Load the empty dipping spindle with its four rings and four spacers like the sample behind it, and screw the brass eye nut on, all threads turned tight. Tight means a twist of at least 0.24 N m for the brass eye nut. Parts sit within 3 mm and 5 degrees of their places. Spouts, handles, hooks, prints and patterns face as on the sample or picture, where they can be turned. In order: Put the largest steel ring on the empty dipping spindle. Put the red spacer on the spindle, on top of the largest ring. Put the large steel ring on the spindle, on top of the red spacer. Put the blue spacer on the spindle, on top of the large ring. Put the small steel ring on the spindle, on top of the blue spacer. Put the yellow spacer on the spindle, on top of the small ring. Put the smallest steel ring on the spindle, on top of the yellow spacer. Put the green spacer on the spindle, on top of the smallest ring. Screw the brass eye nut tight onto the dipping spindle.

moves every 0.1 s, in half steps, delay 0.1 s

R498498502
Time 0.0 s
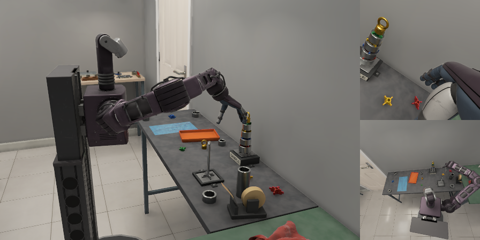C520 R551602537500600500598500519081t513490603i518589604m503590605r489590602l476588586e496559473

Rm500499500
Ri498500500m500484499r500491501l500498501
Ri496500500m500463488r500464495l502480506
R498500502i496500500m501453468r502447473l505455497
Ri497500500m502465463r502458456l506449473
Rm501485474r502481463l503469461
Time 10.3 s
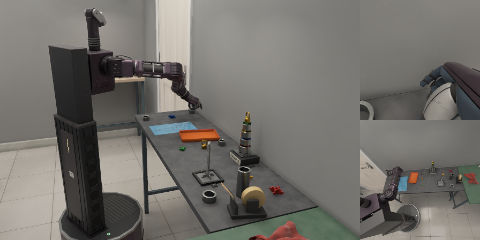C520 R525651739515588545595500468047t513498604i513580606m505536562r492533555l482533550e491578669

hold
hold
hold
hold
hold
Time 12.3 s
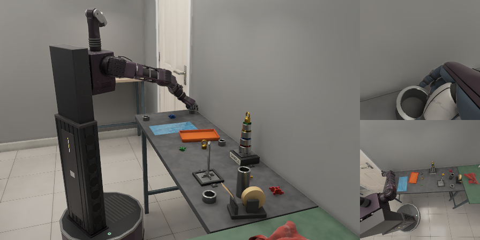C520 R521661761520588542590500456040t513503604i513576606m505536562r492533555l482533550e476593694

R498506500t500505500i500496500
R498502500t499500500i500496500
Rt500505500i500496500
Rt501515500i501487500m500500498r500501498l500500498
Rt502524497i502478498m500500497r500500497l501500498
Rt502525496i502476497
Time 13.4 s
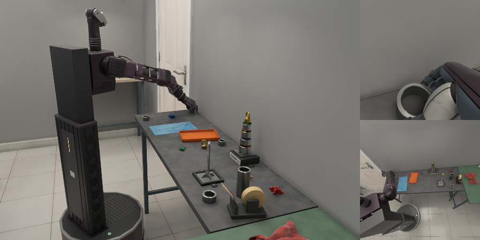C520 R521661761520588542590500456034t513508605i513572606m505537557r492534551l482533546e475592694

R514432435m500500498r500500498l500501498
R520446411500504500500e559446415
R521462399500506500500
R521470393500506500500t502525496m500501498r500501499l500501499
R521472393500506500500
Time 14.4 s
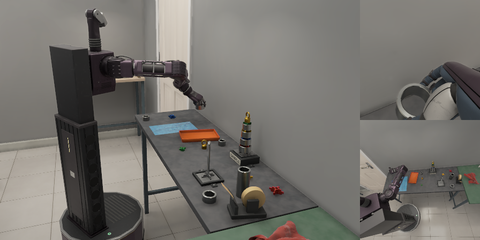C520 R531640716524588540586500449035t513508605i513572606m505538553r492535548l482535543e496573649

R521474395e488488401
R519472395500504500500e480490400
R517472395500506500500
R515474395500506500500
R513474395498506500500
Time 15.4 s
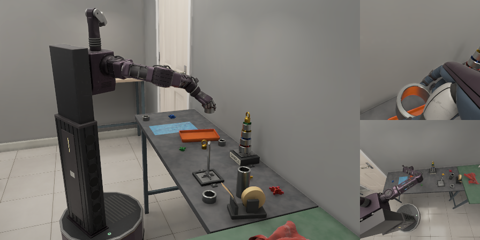C520 R541627658527588538581500441035t513508605i513572606m505538553r492535547l482535543e478572597

R499480394500506500500e429524438
R497482391e428522446
R495482391500504500500
R491482393498506500500
R489484393498506500500
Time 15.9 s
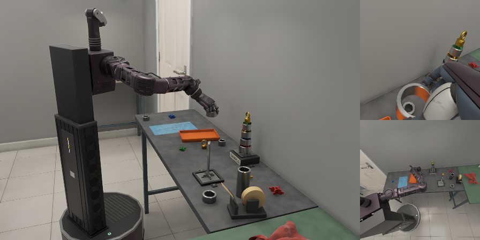C520 R541622629529588537578501437035t513508605i513572606m505538553r492535547l482535543e459577581

R487484393500506500500
R487486395500506498500
R485486394500506498500e446500479
R483486394498506500500e451500484
R483486392498506500500e461498489
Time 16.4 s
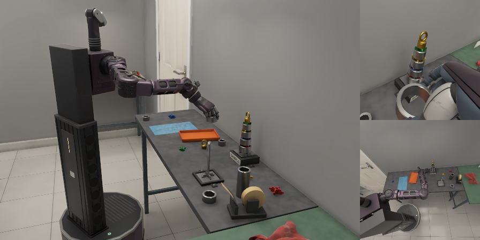C520 R538619599531588536575500433035t513508605i513572606m505538553r492535547l482535543e443577574

R485486394500506500500t503525496r499501500
R485486394500506500500
R483486394498506500500
R483486394498506500500
R483486394500506500500
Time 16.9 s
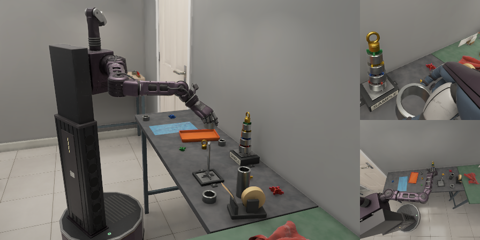C520 R534616573533588534571500430035t514508605i513572606m505538553r491536547l482535543e434575571

R486490400500506500500e508510503
R488496407498506500500e516516505
R492506425498506500500
R496514448498506500500
R498512474
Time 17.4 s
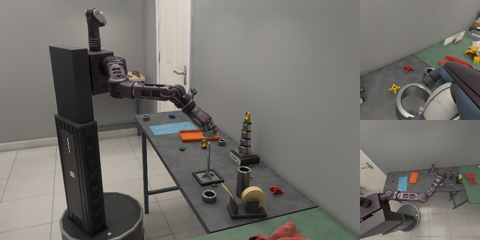C520 R531615543535588532567501426035t514508605i513572605m505538553r491536547l482535543e436577572

hold
hold
hold
hold
hold
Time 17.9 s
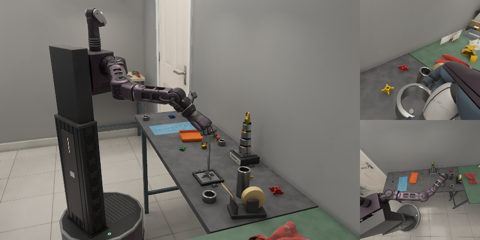C520 R531617539535588531566500425035t514507605i513572605m505538553r491536547l482535543e438578572

R501498506
hold
hold
hold
R498522506
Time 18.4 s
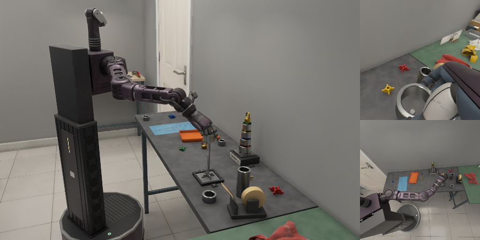C520 R531617540535588531566500425035t514507605i513572605m505538553r491536547l482535543e438578572

R498548506
R498570504
R498580504
R498586504
R500586504
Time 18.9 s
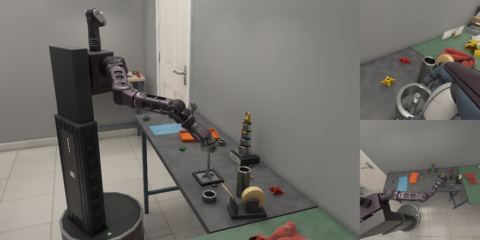C520 R531631540535588531566500425035t514507605i513572605m505538553r491536547l482535543e439585574

R500586504
R500582504
R498564504
R498544506
R498524504
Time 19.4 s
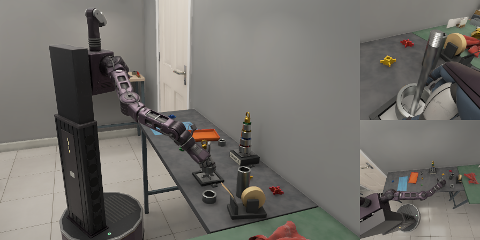C520 R531654540535588531566500425035t514507605i513572605m505538553r491536547l482535543e445598580

R498514504t501519497i501481498
R500508504t500507500i500494500
R500504504t500499500i500501500
Rt500497500i500503500
Rt500495500i500505500
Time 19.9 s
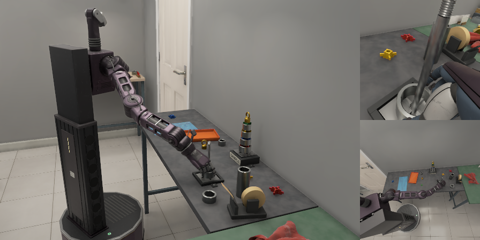C520 R531659540535588531566500425037t514506605i513573605m505538553r491536547l482535543e448601583

Rt499493500i500506500m500499504r500498502l501498502
Rt499496500i500503500m500499506r500499503l500499502
R498494504m500499506r500499506l500499505
R494474501m500500505r500499504l500499504
R490452497r500500503l500500503
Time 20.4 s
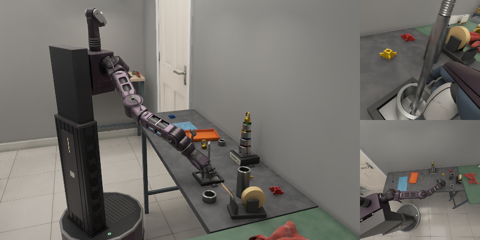C520 R531659540535588531566500425046t513500605i513579605m505536558r491535551l482534546e448601583

R486424495m500500502r500500502
R485404493l501500501
R483396491m500500501
R485394491r500500501
R485394491l500500501
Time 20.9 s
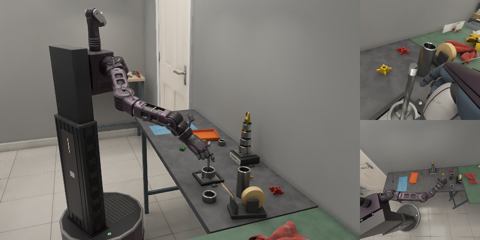C520 R528639537535588531566500425045t513500605i513579605m505536562r491534554l482533549e439590575

R485400493
R488416495
R492438497
R496468500
R498490502
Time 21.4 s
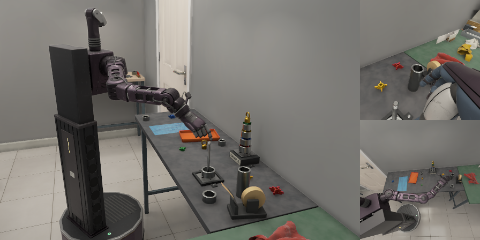C520 R524615535535588531566500425045t513500605i513579605m505536562r491534555l482533550e434578571

hold
hold
hold
B498497500
B494491500
B490484500
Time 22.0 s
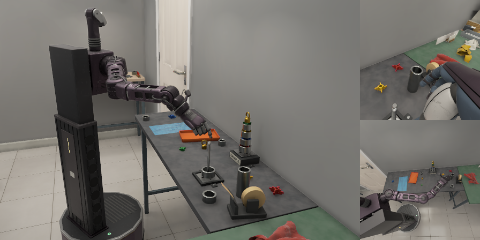C520 R524614534535588531566500425045t513500605i513579605m505536562r491534555l482533550e434577571

B485478500
B482473500
B478468500
B475462500
B471457500
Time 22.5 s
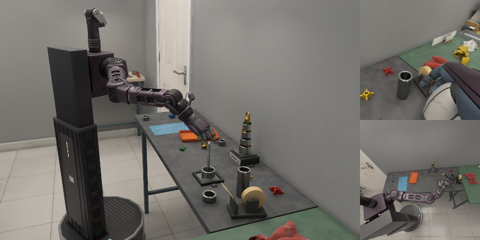C520 R528614519535588531566500425045t513500605i513579605m505536562r491534555l482533550e438577556

B469453500
R500500500 B467450500
B465446500
B463444500
B461443500
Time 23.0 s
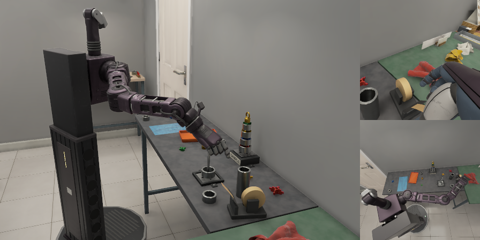C520 R536614489535588531566500425045t513500605i513579605m505536562r491534555l482533550e446577526

B461442500
B461442500
B461441500
B462443501
B463444500
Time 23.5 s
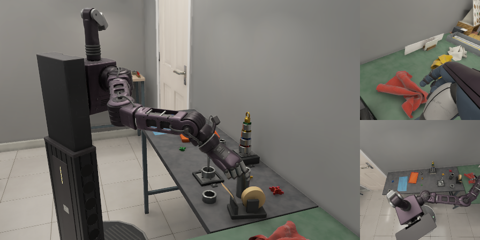C520 R545614451535588531566500425045t513500605i513579605m505536562r491534555l482533550e455577488

R500498504 B464447500
B466449500
B469454500
B472458500
B475462500
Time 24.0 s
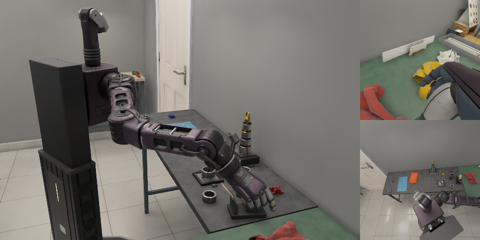C520 R554614418535588531566500425045t513500605i513579605m505536562r491534555l482533550e463577455

B479467500
B482473500
B486479500
B490485500
B494491500
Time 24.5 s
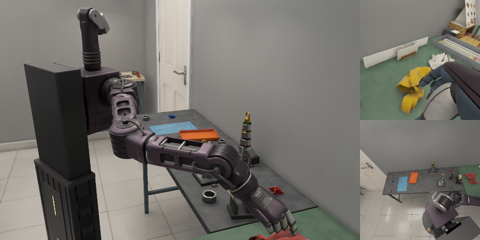C520 R559614398535588531566500425045t513500605i513579605m505536562r491534555l482533550e468577435

hold
hold
hold
hold
hold
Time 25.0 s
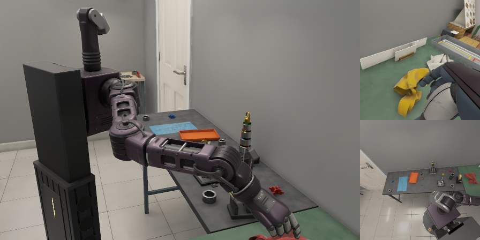C520 R559614396535588531566500425045t513500605i513579605m505536562r491534555l482533550e469577433

R500502502
R500510504e504514500
R500526504e502530502
R500540504e504544500
R500546504e506550501
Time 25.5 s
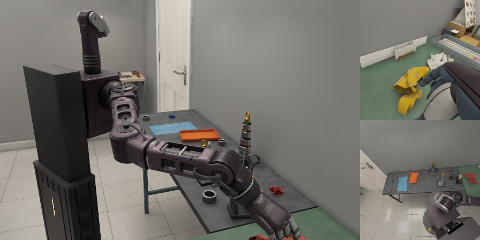C520 R560617396535588531566500425045t513500605i513579605m505536562r491534555l482533550e469580433

R500542504e504546500
R500528504e504532500
hold
hold
hold
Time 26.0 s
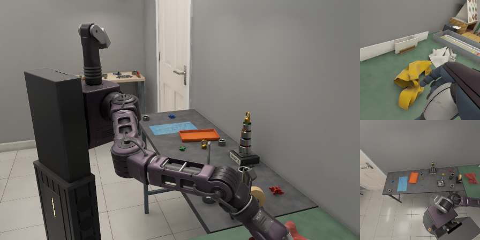C520 R560626396535588531566500425045t513500605i513579605m505536562r491534555l482533550e469589433

hold
R501500506
R514500523500494500500t500511500i500489500
R531502543498488500500
R549504566498484502500t500510500i500490500
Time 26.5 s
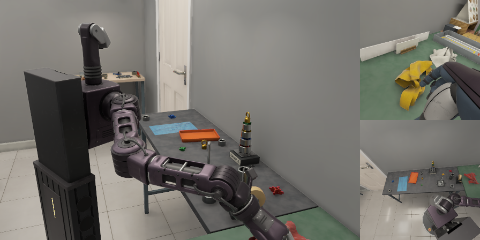C520 R561626398535588532567500426042t513502605i513576606m505536562r491534555l482533550e470589433

R559506583498480502500t500508500i500490500
R563508592498476502500t500508500i500495500
R562510594498474500500t500507500i500495500
R558510595500476500500t500504499i500492499
R554510597500476502500t500502500i500498500
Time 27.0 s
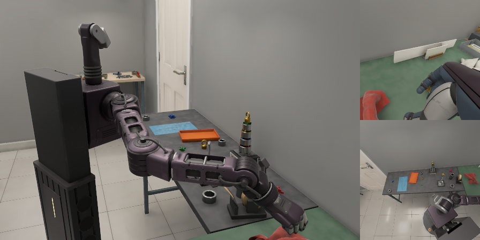C520 R576628419527589536580499441020t513517605i513563606m505536562r491534555l482533550e480590436

R550512601498476502500
R546514602498476500500
R541514604498476500500
R537514606498476502500
R533514607498476502500
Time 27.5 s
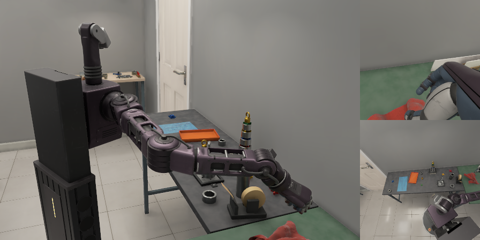C520 R589632445518590540592500460017t513519605i513560606m505536562r491534555l482533550e492590441

R529516609498476500500
R525516610498476500500
R519518610498478500500
R515518610498478500500
R511518609498478500500
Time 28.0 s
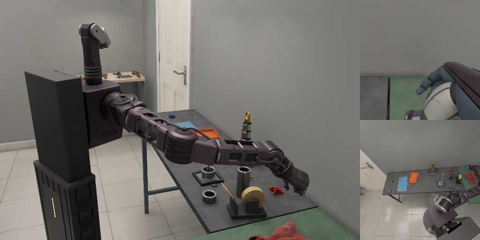C520 R596637474508591541598500481017t513519605i513560606m505536562r491534555l482533550e503588449

R507518611498478500500
R503522609498478500500
R500528600498478500500
R499534588498478502500
R497540560500480502500
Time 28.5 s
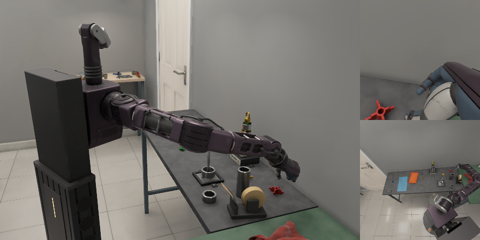C520 R598643502500592540600500501017t513519605i513560606m505536562r491534555l482533550e514585460

R497544532500482500500
R497528510
hold
R496498502
hold
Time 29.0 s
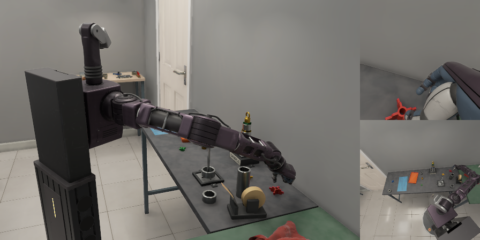C520 R598652511495592539599500513017t513519605i513560606m505536562r491534555l482533550e520585468

hold
hold
R496498500
R494498499
hold
hold
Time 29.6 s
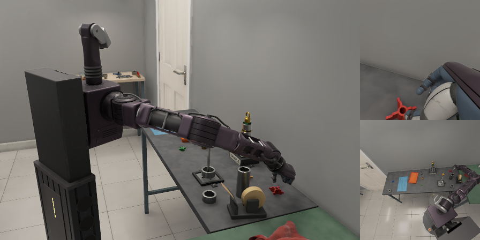C520 R597652510495592539599500513017t513519605i513560606m505536562r491534555l482533550e519585467

hold
R495514508
R495530516
R494540520
R496542518t500506500i500494500
R497534512
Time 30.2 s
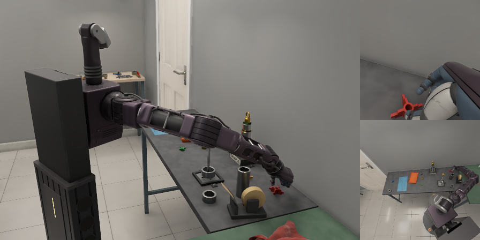C520 R597657513494592539599500513017t513519605i513560606m505536562r491534555l482533550e521587470

R496520504t500506500i500494500
R496510500t500505500i500494500
R496504500t500505500i500494500
R498500502t500502499i500496499
Rt500506498i501494498
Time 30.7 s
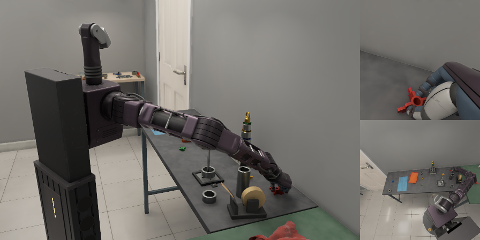C520 R597663514495592539599500513007t513526605i513553606m505536562r491534555l482533550e522589473

Rt501511496i502490496m500500498r500500498l501500498
Rt501515495i502487495m500500497
R496494502r500500498
R496472502t501511497i502489497m500500497r500500498l501500498
R498446502t500506498i501493498r500500498
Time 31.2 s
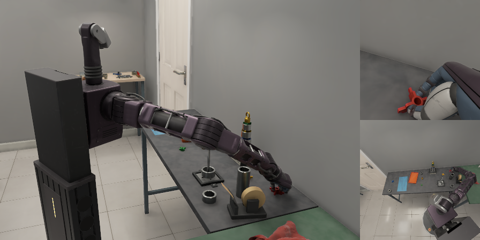C520 R597663514495592539599500513004t513527604i513551605m505537560r491534553l482533548e522589473

R496416504500498500500m500500497r500500498l500500498
R492396505r500500498l500500498
R477392508500492500500t501508498m500500497r500500498
R461400515500482500500t501510497i501491497r500500498l500501498
R440420525500472500500t502511497i502490497m500500498r500501498
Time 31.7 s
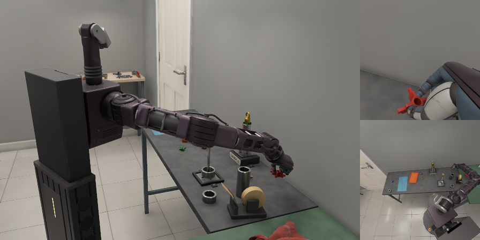C520 R595642515494592539599500516005t513526604i513551605m505537556r492534550l482533545e517584464

R425440534500464500500t501513496i502488496m500501498
R417452537500460500500t501514496i502487496r500501498l500501499
R415460537500460500500t501515495i502485495
R412466539500460502500r500501499l500501499
R412468541500460502500
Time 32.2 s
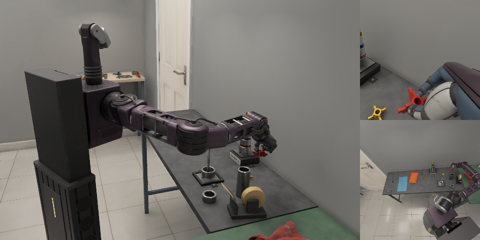C520 R576625522483592535590499544005t513527604i513551606m505538553r492535548l482535543e510585455

R412470541500460502500
R412472539502460502500e491508493
R410474539502460502500e494510496
R410476541500460500500
R410482543500460500500
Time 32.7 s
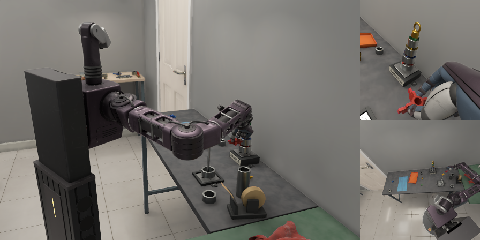C520 R553618531472592527569500573005t513527604i513551606m505538553r492536547l482535543e507587452

R414488541500462502500
R427504534500468502500
R446518524502476502500
R471514514502486502500t502512496i502487495m500500499
R490506505t501508498i501492497
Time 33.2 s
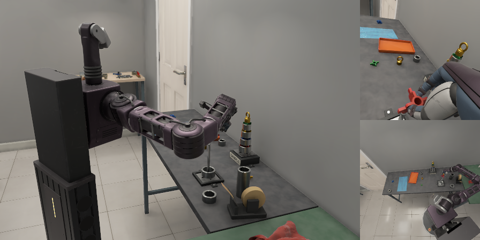C520 R533617540466592517544500590005t513527604i513551606m505538553r492536547l482535543e507586453

Rt501506499i501493498m500500501
Rr500500501l500499501
Rt501507498i501493498
Rm500500501
R500500502
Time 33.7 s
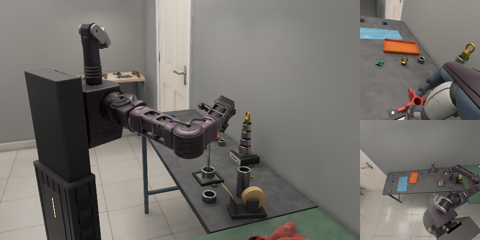C520 R532617540465592517542500591006t513526605i513551606m505538554r492536548l481535544e508586453

hold
R500500504
hold
hold
hold
R496510502
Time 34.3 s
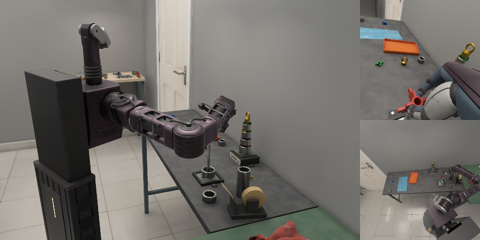C520 R532618540465592517542500591005t513526604i513551606m505538554r492536548l481534544e508586453

R494522501
R496532502500502500500
R498542502
R498564502
R498584502
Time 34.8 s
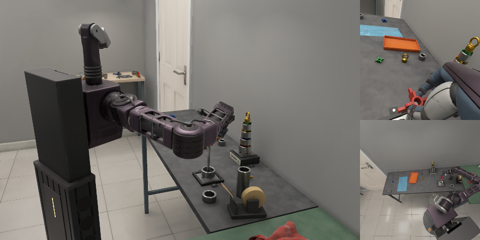C520 R531624540465592517543500590005t513526604i513551606m505538554r492536548l481534544e507586453

R498594500t500508498l501500500
R498594500t501509498i502491497
R500578500t501511497i502489496m500500499r500500499
R500562500t501512497i502488496l500501499
R498542502t501514495i502487495
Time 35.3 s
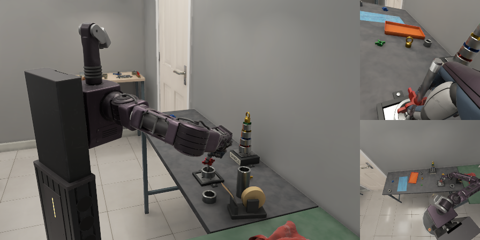C520 R531647540464592517543500590005t513527604i514551605m505538554r492536548l482534544e510586455

R498524502t501509497i501492497
R498512502t500503499i500497499l500499500
Rt500498500i500501500l500499501
R498502502t500496500i500503500
Rt500495500i500505500
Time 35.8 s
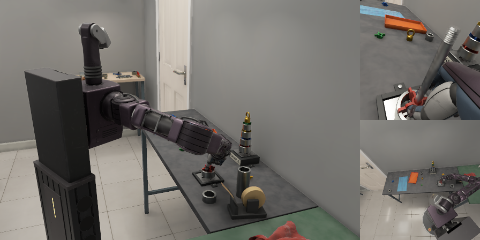C520 R531654540465592517543500590006t513526604i513552605m505538553r492536547l482535543e512586458

Rt500494500i499506500m500499504r500500501l500500501
Rt500496500m500499506r500498505l501498503
R500494500t500499500m500499506r500499504l501499505
R508478497m500500502
R519456492m500500502r500500502l500500503
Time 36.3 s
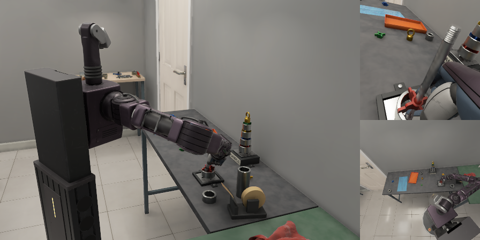C520 R531654540465592517543500590015t513520604i513559605m505536559r492534551l482533547e512586457

R531432487m500500502
R536420479500502500500t500494500i500505500r500500502
R523436460500512500500t500482500i500517500m500500502r500500502
R507460440498522500500t500482500i500517500e444516451
R492486427498530500500e428520444
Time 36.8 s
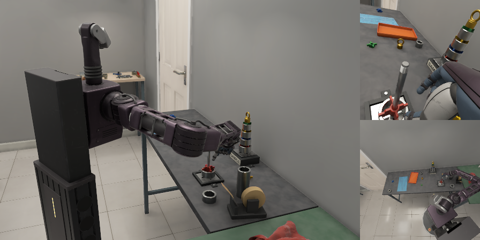C520 R539639534465592518546500589025t513514605i512566606m505536561r492534554l482533550e507586452

R484504422500534500500r500500501e417516443
R480512422500536500500e412512448
R478514422498536500500
R479518420498536500500
R480520422498536500500
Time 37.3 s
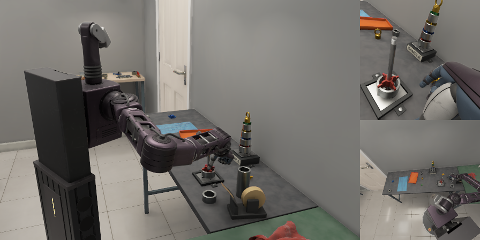C520 R535639514473592527571500570043t512501604i512577605m505536562r492534555l482533550e485589438

R482526428498534500500
R483534438498530500500e433506484
R489544465500522500500e458516492
R495546494500514500500
R499530506498508500500
